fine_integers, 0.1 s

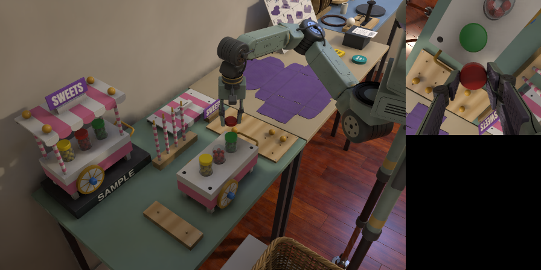R 622 128 204, 0 0 -100, 89 45 0, 40. Base. Camera 237 963 936, 38 -65 -66, -87 -49 -3
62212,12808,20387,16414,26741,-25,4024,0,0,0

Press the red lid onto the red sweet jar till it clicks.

61082,18379,20923,17303,26187,46,137,-15,8,-1
